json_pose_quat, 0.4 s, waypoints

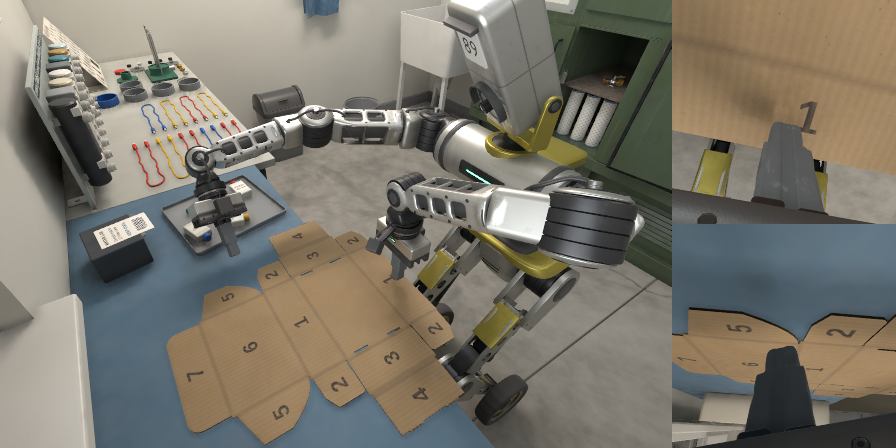R 607 -208 860, 1 69 -72, -95 -22 -22, 0. L 323 16 836, 0 1 -100, 1 -100 -1, 0. Base. Camera 700 422 1428, -38 -67 -64, -86 50 -2
{"right": {"position": [0.607, -0.208, 0.860], "rotation": [0.304, -0.750, 0.546, 0.216], "gripper": 0.000}, "left": {"position": [0.323, 0.016, 0.836], "rotation": [0.003, -1.000, -0.003, -0.002], "gripper": 0.000}, "base": [0.000, 0.000, 0.000]}

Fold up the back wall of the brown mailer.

{"right": {"position": [0.644, -0.204, 0.843], "rotation": [0.383, -0.543, 0.687, 0.293]}, "left": {"position": [0.322, 0.014, 0.800], "rotation": [0.000, -1.000, -0.004, 0.000]}}
